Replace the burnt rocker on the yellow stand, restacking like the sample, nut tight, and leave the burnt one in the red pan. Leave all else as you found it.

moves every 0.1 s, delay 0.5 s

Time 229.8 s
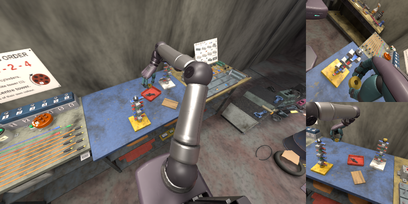C548 R496613393500600500431500427025t515526624i523565625m506566625r490543556l478542551e541555333 E481548

R464502459500480500500
R471502466500484500500
R481501477500489500500
R490500487
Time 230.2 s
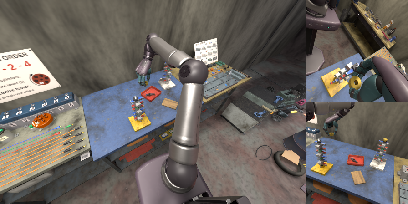C548 R489605385500600500449500414025t515526624i523565625m506566625r490543556l478542551e537552332 E481548

hold
hold
hold
R501501499
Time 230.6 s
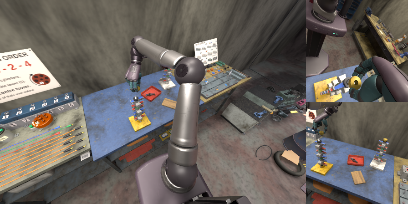C548 R477605372500600500472500404025t515526624i523565625m506566625r490543556l478542551e532548328 E481548

R502504499
R502510499
R502515499
R502518499
R502518498
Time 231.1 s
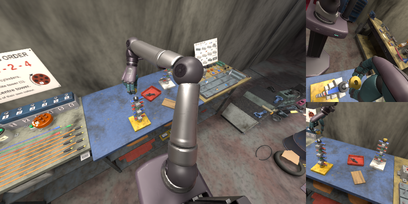C548 R475605370500600500476500403025t515526624i523565625m506566625r490543556l478542551e531548328 E481548

R502515498
R501511498t501519495
R501508499
hold
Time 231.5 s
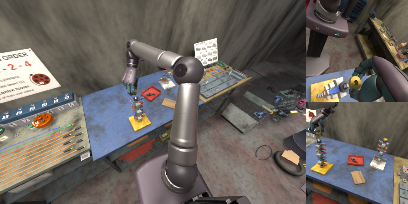C548 R475608369500600500476500403025t515526624i523565625m506566625r490543556l478542551e532548328 E481548

R501503499
hold
hold
hold
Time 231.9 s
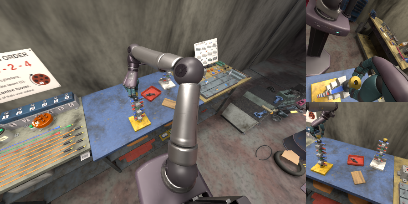C548 R475614369500600500476500403025t515526624i523565625m506566625r490543556l478542551e532549329 E481548

hold
R501501499
R501503499
R501505499
